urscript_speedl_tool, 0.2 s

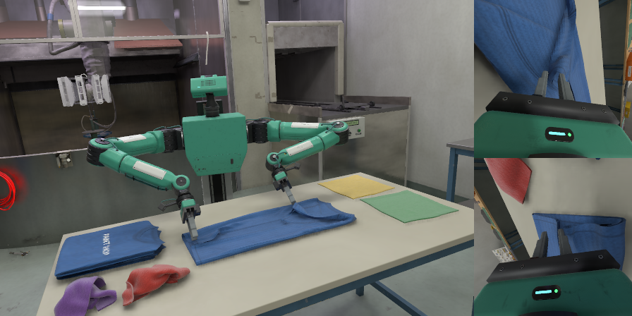R -196 534 1057, 25 71 -65, -25 70 67, 22. L 204 521 1294, 30 69 -66, -26 -61 -75, 22. Base. Camera 1383, -2 23 97, 100 7 0

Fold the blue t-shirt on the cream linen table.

speedl(in_tool([0.004, -0.029, -0.094, -0.58, 0.00, 0.00]), a=5) # right
rq_move(204) # right
speedl(in_tool([0.035, 0.040, -0.065, 0.43, -0.27, 0.03]), a=5) # left
rq_move(204) # left
set_base([0.000, 0.000, 0.00])
